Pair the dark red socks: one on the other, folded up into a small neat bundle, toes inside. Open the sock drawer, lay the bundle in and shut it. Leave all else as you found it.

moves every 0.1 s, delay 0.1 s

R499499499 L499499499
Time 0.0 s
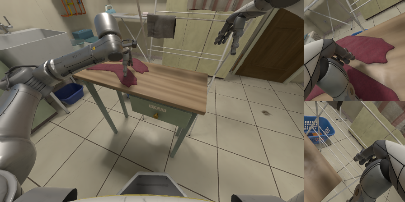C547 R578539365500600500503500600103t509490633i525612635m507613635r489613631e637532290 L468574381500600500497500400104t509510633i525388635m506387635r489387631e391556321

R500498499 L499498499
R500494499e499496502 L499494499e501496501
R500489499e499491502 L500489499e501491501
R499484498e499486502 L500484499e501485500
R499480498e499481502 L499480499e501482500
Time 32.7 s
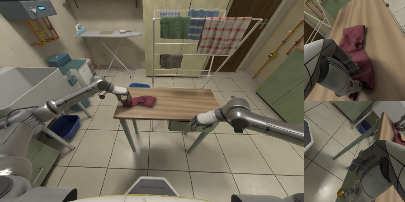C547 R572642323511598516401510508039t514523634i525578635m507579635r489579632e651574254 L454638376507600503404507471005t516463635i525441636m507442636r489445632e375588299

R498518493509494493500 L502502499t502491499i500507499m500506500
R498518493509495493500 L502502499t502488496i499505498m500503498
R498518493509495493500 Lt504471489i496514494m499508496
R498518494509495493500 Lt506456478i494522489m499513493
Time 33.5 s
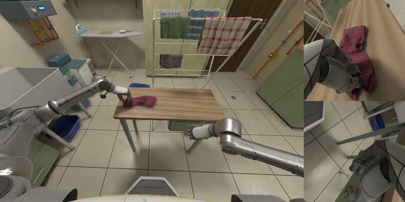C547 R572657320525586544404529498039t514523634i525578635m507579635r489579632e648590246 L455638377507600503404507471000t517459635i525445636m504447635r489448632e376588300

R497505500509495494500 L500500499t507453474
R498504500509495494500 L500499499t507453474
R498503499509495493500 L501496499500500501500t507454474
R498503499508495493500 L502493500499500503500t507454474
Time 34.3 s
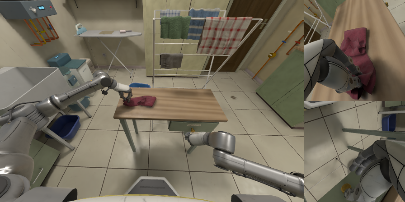C547 R570660321532566568413548494039t514523634i525578635m507579635r489579632e643601239 L458631377497600500404497474000t517459635i526444636m504447635r489449631e381582307

R499504500508496494500 L523478505497510514500t507454474
R499504500509495494500 L526481505498511514500t507454474
R498504500509495493500 L530484504499511514500t507454474
R498504499509495493500 L532488504499512513500t507454474
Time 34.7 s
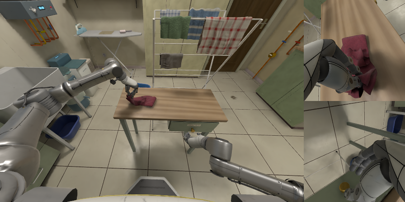C547 R570661322533554578418557495039t514523634i525578635m507579635r489579632e640606235 L467623380476597498403476489000t517459635i526444636m504447635r489449631e395574321

R498504500509495494500 L534493502499513513500t507454474
R498504500508495494500 L535497499500513513500t507454474
R498504499508495494500 L537503494501513512500t507454474
R498504499509495494500 L537508491502513510500t507454474
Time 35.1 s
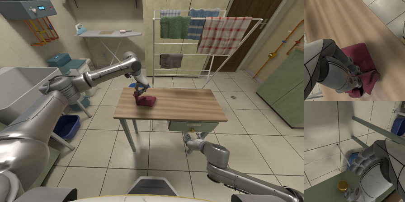C547 R569663322531540586424565497039t514523634i525578635m507579635r489579632e638610231 L482620380458591504410458507000t517459635i526444636m504447635r489449631e414569330

R498504500509495493500 L533512490502511509500t507454474
R498504501508495493500 L528514490502509507500t507454474
R499504500507496494500 L523516492501506505500t507454474
R499503500507496495500 L518515494501503504500t507454474
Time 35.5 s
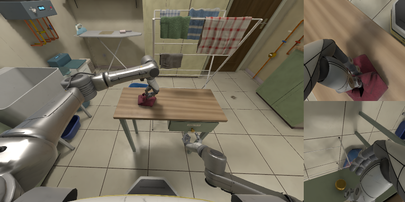C547 R568664323528526592431572500039t514523634i525578635m507579635r489579632e635613227 L495626377448584513418447519000t517458635i526444636m504447635r489449631e428571333

R498502500505497497500 L512511495501502502500t507454474
R499501499503498498500 L507507496501501501500t507454474
R499500499 L503504498t507454474
L500501499t507454474
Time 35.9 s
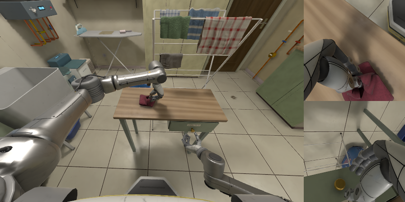C547 R568665323525519595434575502039t514523634i525578635m507579635r489579632e634614225 L500631376445582515420443521000t517458635i526444636m504447635r489449631e433572333

Lt507454474
Lt507454474
Lt507454474
Lt507454474
L498499499t507454474
R499499500 Lt507454474
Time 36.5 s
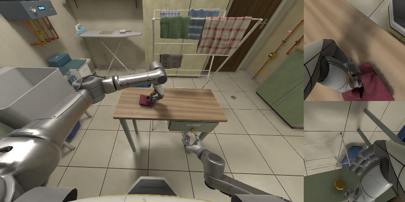C547 R568665323525519595434575502039t514523634i525578635m507579635r489579632e634614225 L500631376445583515420444521000t517458635i526444636m504447635r489449631e433572333

L498499500t507454474
R499499499 Lt507454474
L499499499t507454474
R499499499 Lt507454474
R500499500 Lt506458477i494524488m502511494r500499500
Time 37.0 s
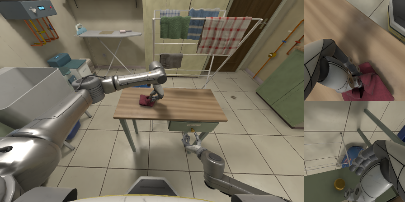C547 R568665323525519595434575502039t514523634i525578635m507579635r489579632e634614225 L500631376446583515420444521000t517458635i526444636m504447635r489449631e433572333

R501500501 L501499499499500499500t503476488i497510494m502501497r500496499
R503502503 L503499498499500497500t499500497i499492499m501488500r500485500
R505504506 L507499497499501494500t498512499i499487499m499486500r500480501
R506505507 L511498496498501491500t498515500i499486499m500485500r500486500
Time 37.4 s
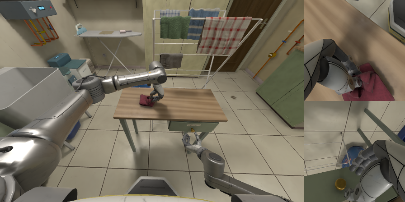C547 R569666325525519595434575502039t514523634i525578635m507579635r489579632e635614226 L501631376448584514418446521002t517458633i525439635m506439635r489439631e432573333

R507505508 L516498494497500488500i500490500m500491500r500494500
R506504508 L519497493496500486500t499504500i500497500m500497500
R503502508 L520495493496500487500t500500501r500499500
R501501508 L516490494497500488500e498503499
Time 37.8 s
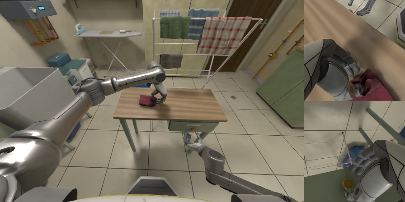C547 R572668328525519595434575502039t514523634i525578635m507579635r489579632e635613228 L509630373464593510410463524027t515471634i524428635m506428635r489429631e432577332

R500500508 L509481497498500489500
R500499508 L499475500498499490500t500499500
R499499508 L490473503498496492500
R499499507 L485478505499492494500
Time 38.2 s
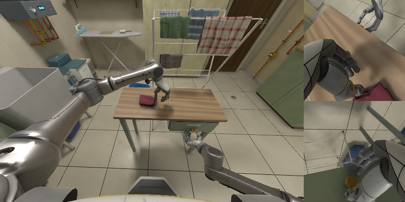C547 R572669332525519595434575502039t514523634i525578635m507579635r489579632e635614231 L513622373479597506405478524025t515470634i524429635m506429635r489428631e426575332

R500499504 L481486508500487495500
R500499502 L479493510500484495500
L478496511500483495500
L479497511501483495500
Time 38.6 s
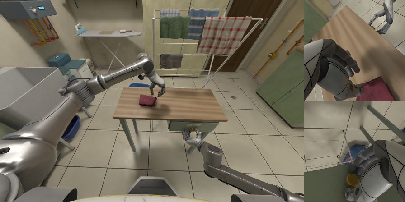C547 R572669334525519595434575502039t514523634i525578635m507579635r489579632e635614232 L505617376486599502401486505025t515470634i524429635m506429635r489428631e416576329

L479497510501483495500
L479497510501483495500
L479497510501483495500
L478497510501483495500
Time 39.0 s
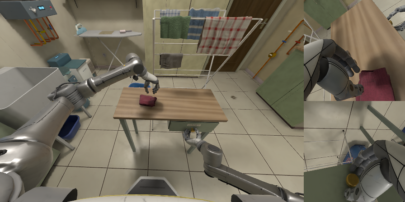C547 R572669334525519595434575502039t514523634i525578635m507579635r489579632e635614232 L497616381493600500403493479025t515470634i524429635m506429635r489428631e407580325

L479497510501483496500
Rr499501499 L482497509500485496500
L486497506500489497500
L492499503501494498500
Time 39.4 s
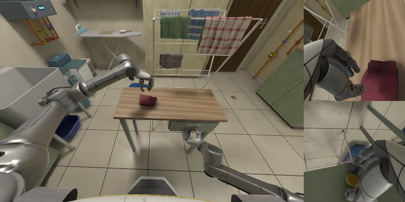C547 R573669334525519595434575502039t514523634i525578635m507579635r488579631e635614232 L489615386499600500410499456025t515470634i524429635m506429635r489428631e400582321

Rr500500501
L499499499
hold
Rr501499500
Rt501504500i500497500m500497500r501496500 L499500499500499500500t499503500i501497501m500497501r500496500
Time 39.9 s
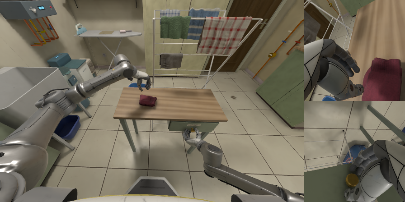C547 R572669334525519595434575502039t514523634i525578635m507579635r488580632e635614232 L488615387500600501412500453025t515470634i524429635m506429635r489428631e400582320

Rt501506500i500495500m500495500r500494500 L500500498500496500500t499507500i501493501m500493501r500493500
Ri500495500r500494500 L502502496500492500500t498510499i500490500m500490500r500490500
Rt501505500i500495500m500495500r500494500 L503504495500488500500t498511500i500489500m500489500r500490500
Rt500499500i500495500m500495500r500494500 L503505495500485500500t498511500i500489500m500489500r500490500
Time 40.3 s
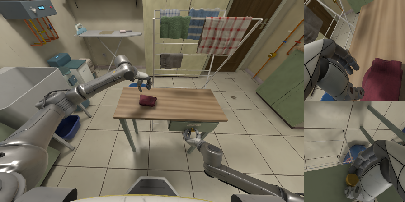C547 R573669334525519595434575502029t515528635i525572636m507573635r489572632e635614232 L489616386500600500418500443046t514480634i525418636m506418635r489417631e400585319

Rt500499500i500495500m500495500r500494500 L503505494500484500500t498510500i500490500m500490500r500490500
Ri500494500m500495500r500494500 L504506494500483500500t498510500i500490500m500490500r500489500
Ri500494500m500495500r500494500 L504505494500482500500t498511500i500490500m500489500r500489500e506510498
Ri500494500m500495500r500494500 L504505493501482500500t498511500i500489500m500489500r500489500
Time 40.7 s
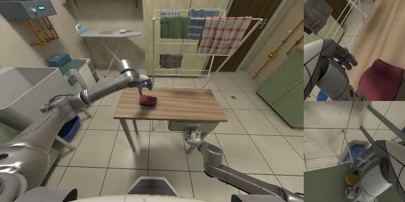C547 R572669334525519595434575502023t515527635i525566636m506567635r489565632e635614232 L491619384500600500435500424073t511493634i525404636m506404636r489404631e401589318

Ri499500499m500495500r500494500 L503506493501483500500t498511500i500489500m500489500r500489500
Ri499500499m500495500r500494500 L504506494500483500500t498510500i500489500m500490500r500490500
Rm500495500r500494500 L504506494500483500500t499509499i500491499m500490500r500491500
Rt501504500m500499500r500500499 L504507494500484500500r500494500
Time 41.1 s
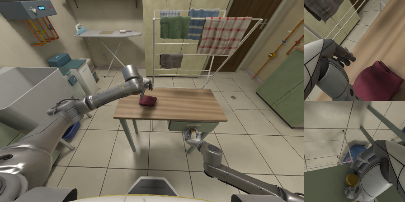C547 R572669334525519595434575502021t515527635i525567636m507562636r489557632e635614232 L492622381500600501457501410101t509507634i525389635m506390636r489390632e406595317

Rt502518496i499491498m500497498 L503508494500485500500
Rt504533489i498483494m499492496r500502500 L503512495500488501500
Rt503531488i498482493m499491495 L501518497500493501500
Rt503534486i497480491m500491495 L500522498500497500500
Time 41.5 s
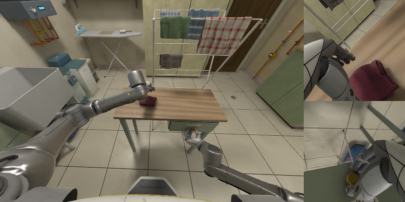C547 R573669334525519595434575502015t515531634i526565635m506560635r489559631e635614232 L494627380500600500473500404104t509510633i525389635m506387636r489387632e410601316

Rt504537484i496478490m500491495 L499523499
Rt505540481i496477489m500490495 L499520499
Rt505540481 L499516499
Rt504540482r500499500 L499511499
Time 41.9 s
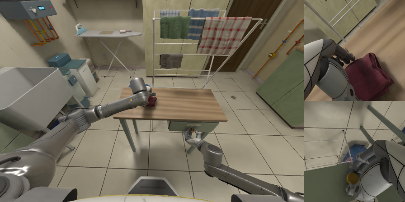C547 R573669335525519595434575502013t516532634i531562634m507560635r489558631e635613232 L494636380500600500474500403104t509510633i525389635m506387636r489387632e410605313

R499500498500501500500t504540482i491480491 L499507499e499501500
Rt505540481 L499504499
Rt505540482i490480491
Rt505539482i491478490
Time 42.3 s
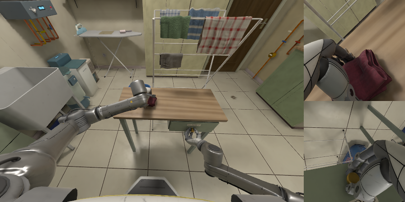C547 R573668335525519595434575502013t516533634i528564635m507561635r489557630e635613233 L494638380500600501474501403104t509510633i525389635m506387635r489387632e410605313

R497500498t505538482i494477489m499489494 Li500498499
Rt504538482r500501501
R497499497t504539482m500490495 Lt501495501i500501500m500503500r500503500
R497499495t504539482 Lt501491501i500504500m500507500r500507500
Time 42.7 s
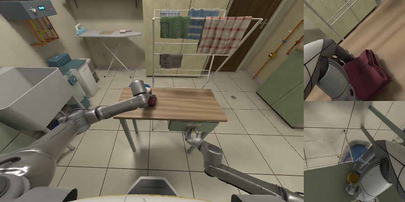C547 R573668335525518595435576503014t516532634i519565635m506560634r489556630e635613233 L494638380500600501474501403103t509509633i525391636m506388635r489388632e410605313

R497499492t504539482 Lt502489501i500506500m500510500r500509500
R496499486t503539482i502475488 Lt502489500i500506499m500511500r500510500
R496499481t503539482 Lt502490500i500506499m500511500r500510500
R497500476t503539482i499475488 Lt502491500i500507499m500511500r500510500
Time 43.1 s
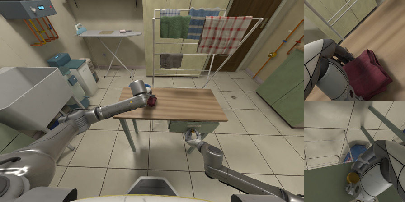C547 R572668331525518595435576503013t516533634i528564635m507560634r489556630e635613229 L494638380500600501474501403079t511494634i525398636m506399635r489400632e410605312

R497501474t503539482i493477489 Lt502491500i500508500m500512500r500510500
R497501471t503538482 Lt502490500i500510500m500512500r500511500
R496500471t503538482i499474488r500503501 Lt502491500i500511500m500512500r500511500
R496499471t503539482 Lt501491500i500511500m500512501r500511500
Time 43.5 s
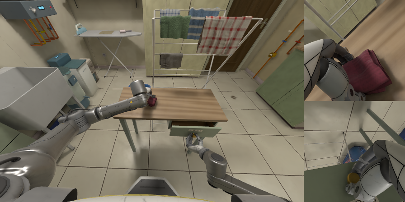C547 R572668322525518595435576503014t516533633i522565635m507560635r489556630e635612221 L494638380500600501474501403055t513483634i525410636m506413635r489414632e410605313

R496500471t502538482i499475488 Lt501491500i500511500m500511501r500511500
R497501470t502538482i494477489 Lt501491500i500510500m500511500r500511500
R497501470t502538482 Lt502491500i500511500m500510500r500506500
R497501471t502538483i495476489 Lt501497500i500505500m500505500r500505500
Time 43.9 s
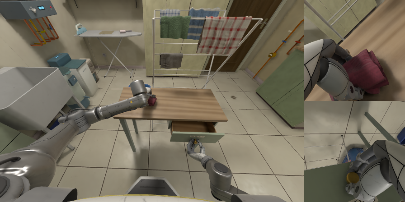C547 R572668312525518595434575503013t516533633i529564635m507560634r489556630e635610212 L494638380500600501474501403032t515473634i525424636m506427635r489427632e410605313

R497501471t502538482 Lt501496500i500506500m500504500
R497501470t502538482 Lt500494499i500504499m500501500r500504499
R497501470t502538482r500502501 Lt502478493i499513496m500506498r500505499
R497501470t503538482 Lt504466487i498519494m500510497r500505500
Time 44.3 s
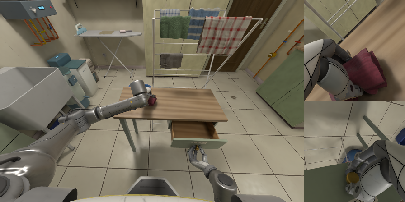C547 R571668302525518595434575503012t516533633i531563635m507560634r489556630e634608203 L494638380500600501474501403018t516465633i524431634m506430634r489430631e410605313

R497501470t503538482 Lt502473489i499515495
R497501470t503538483m499491496 Lt501482494i499511497m500506499r500504500
R497501471t503538483i490477489 Lt500487496i499509498m500505499r500504499
R497501472t503538482i490477488 Lt500491497i499507498m500504499r500505499
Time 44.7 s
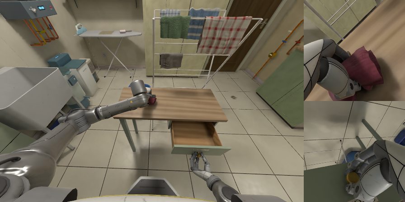C547 R571668292525518595434575503012t516533633i531563635m507560635r489556630e633604195 L494638380500600501474501403011t517460632i525434635m507433634r489433632e410605313

R497501474t503538482i490477488 Lt500495499i499505499m500504500r500505499
R497501477t503538482i490477488 Lt500497500i500504500m500503500
R497501481t503538483 Lt499499500i500502500m500502500
R496500486t503538482 Lt500498500r500504499
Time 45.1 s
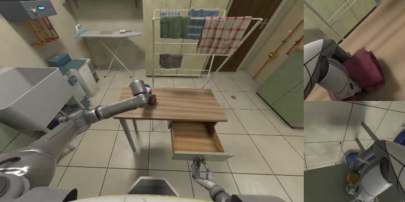C547 R571668284525518595434575503013t516533633i525564635m506560635r489557630e632601189 L493638380500600501474501403014t516464633i525434635m507434635r489435632e410605313

R496500490t503538482 Lt500498500
Rt503538483 Lt500499500i500501500m500501500
Rt503538483
Rt503538483 Lt500499500
Rt503538483
Rt503538483
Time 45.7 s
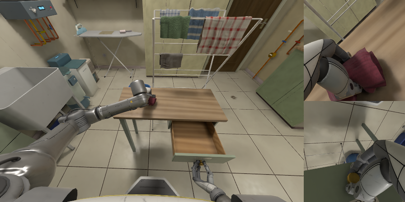C547 R571668283525518595435576503013t516533633i525564635m506560635r489557630e632601188 L493638380500600501474501403017t516467634i525434635m507434635r489437632e410605313

Rt503538483
Rt502538483
Rt502538483 L499498499
Rt502538483 L499495499
Rt502538483 L499488499r500502500
Rt502538483 L499478499
Rt502538483 L502472496500501500500
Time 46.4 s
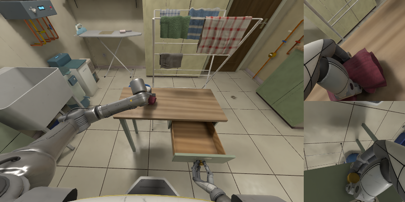C547 R571668283525518595435576503013t516533633i525564635m506560635r489557630e632601188 L494633380500600500474500403017t516467635i525434636m507434635r488437632e410603314

Rt502538483 L507473491500504500500
Rt502538483 L515478485500509500500r500502499
Rt502538483 L526487477500513500500
Rt501538483 L533496471500516500500
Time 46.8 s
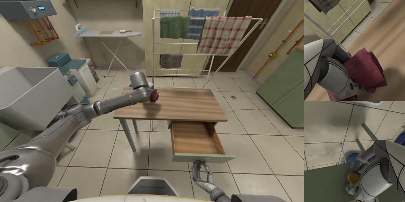C547 R571668283525518595435576503013t516533633i525564635m506560635r489557630e632601188 L501625374500600500463500407017t516467635i525434636m507434635r488438632e412600317

Rt501538483 L535499469500518500500e512498505
Rt501538483 L535499469500519500500
Rt501538483 L536499469500519500500
Rt501538483 L536499468499518499500
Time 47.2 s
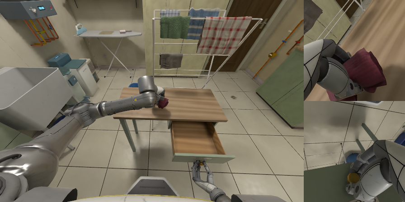C547 R571669283525518595435576503013t516533633i525564635m506560635r489557630e632601188 L516625361499600501439500421017t516467635i525434636m507434635r488438632e418600319

Rt501538483 L536499468499518499500
Rt501538483 L535499469500519499500
Rt501538483m500491496 L536499468500519500500
Rt501538483r500501501 L536499468500518500500
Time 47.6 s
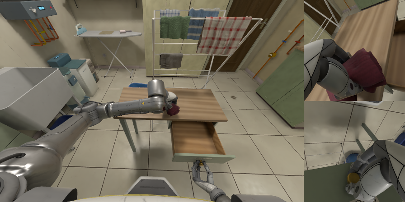C547 R571669283525518595435576503013t516533633i525564635m506560635r489557630e632601188 L533625347499600501419500441017t516467635i525434636m507434635r488438632e428600322

Rt501538483 L535499469499518499500
Rt500538483 L535499469499518499500
Rt500538483 L535499469500518499500
Rt500538483 L536499468500518499500
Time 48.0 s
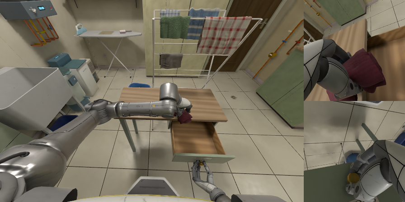C547 R571669283525518595435576503013t516533633i525564635m507560635r489557630e632601188 L548625334500600501406500465017t516467635i525434636m507434635r488438631e439598324

Rt500538483 L536499469500518500500
Rt500538483 L535501470500517500500
Rt500538483 L533506473500513499500
Rt500538483 L528510478500508499500
